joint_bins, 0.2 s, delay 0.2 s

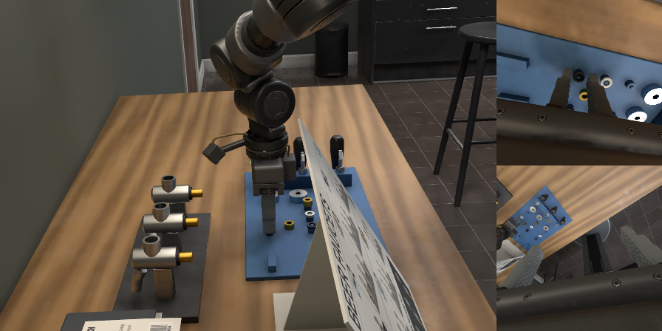R joints 149 -9 -131 96 -29 53 -157, 456 20 511, 0 0 -100, 0 -100 0, 110. L joints 63 54 -102 100 -58 -21 153, 408 392 32, 0 0 -100, 37 -93 0, 23. Torso joints 909. Camera 67 1291 552, 35 -85 -40, -93 -36 -5

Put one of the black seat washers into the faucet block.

128 128 128 128 128 128 128 255 128 128 128 129 128 128 128 26 128
